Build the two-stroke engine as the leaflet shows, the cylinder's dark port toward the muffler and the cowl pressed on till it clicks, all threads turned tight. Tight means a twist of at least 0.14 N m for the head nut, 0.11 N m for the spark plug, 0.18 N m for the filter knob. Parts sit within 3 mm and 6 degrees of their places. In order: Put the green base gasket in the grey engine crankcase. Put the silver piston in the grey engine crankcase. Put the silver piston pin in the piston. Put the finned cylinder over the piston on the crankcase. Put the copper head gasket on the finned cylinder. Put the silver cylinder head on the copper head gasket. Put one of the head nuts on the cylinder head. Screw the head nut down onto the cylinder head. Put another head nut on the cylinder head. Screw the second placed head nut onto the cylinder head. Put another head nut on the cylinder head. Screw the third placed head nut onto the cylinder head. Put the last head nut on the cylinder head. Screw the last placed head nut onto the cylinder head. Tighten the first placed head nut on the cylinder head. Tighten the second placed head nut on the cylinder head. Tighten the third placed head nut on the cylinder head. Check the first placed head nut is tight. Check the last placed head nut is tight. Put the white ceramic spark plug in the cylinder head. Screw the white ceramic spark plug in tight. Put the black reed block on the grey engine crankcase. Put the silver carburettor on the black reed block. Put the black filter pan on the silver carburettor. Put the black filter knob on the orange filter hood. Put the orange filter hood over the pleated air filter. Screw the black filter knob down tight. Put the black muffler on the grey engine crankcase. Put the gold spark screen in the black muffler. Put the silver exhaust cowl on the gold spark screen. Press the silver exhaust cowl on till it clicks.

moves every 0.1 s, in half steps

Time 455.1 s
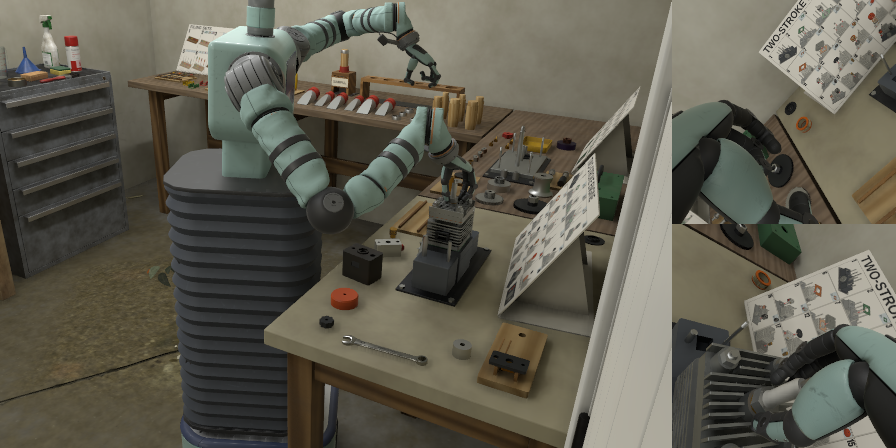C524 R578625569500600500592500540026t513520605i518559605m504559605e506613516 L567583667500600499412500547025t514486591i513435592m505463562e510552741

R512496502
R493496523
R483496537
R476496543t505502500
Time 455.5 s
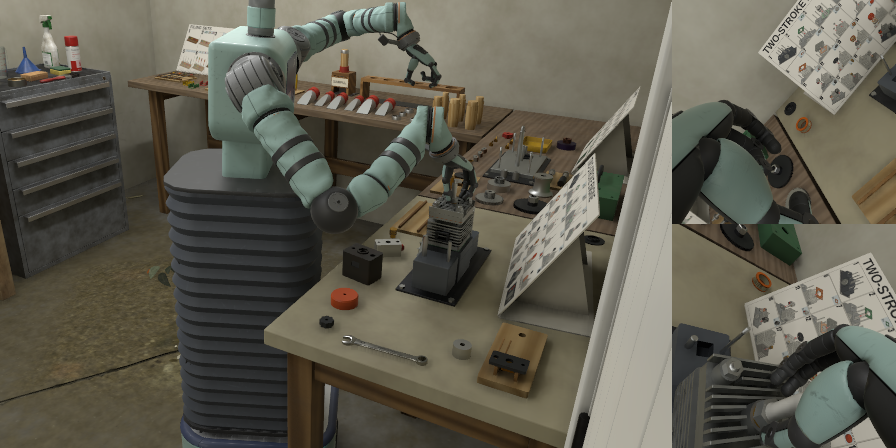C524 R577625572500600500592500540030t503516604i518559605m504559605e507613518 L567583666500600500412500547025t514486591i513435592m505463562e510552741

R466496529t512504500
R463496503
R482498476t501501500e481504486
R507498456e488498486
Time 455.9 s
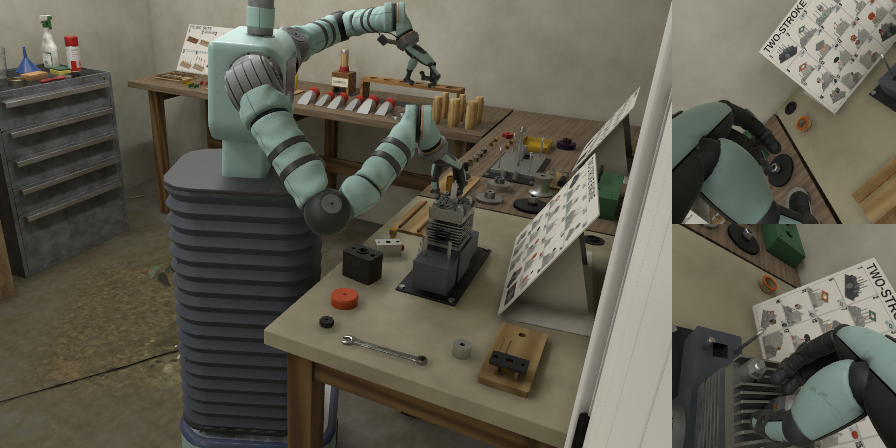C524 R573625572500600500592500540026t514521604i518559605m504560605e504614517 L567583667500600499412500547025t514486591i513435592m505463562e510552742

R520498448e493492483
R524500442
R518500468
R512498502
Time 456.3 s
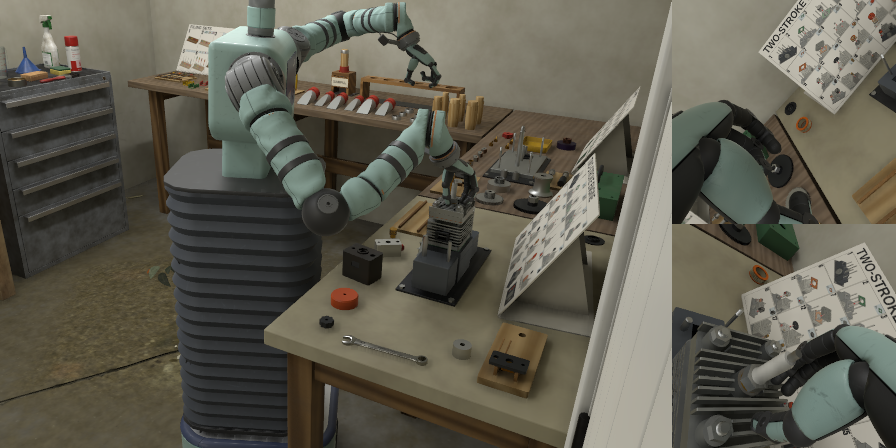C524 R577625564500600500592500540026t513520605i518559605m504559605e503613514 L567583666500600500412500547025t514486591i513435592m505463562e510552741

R498496527
R486496538
R487496528
hold
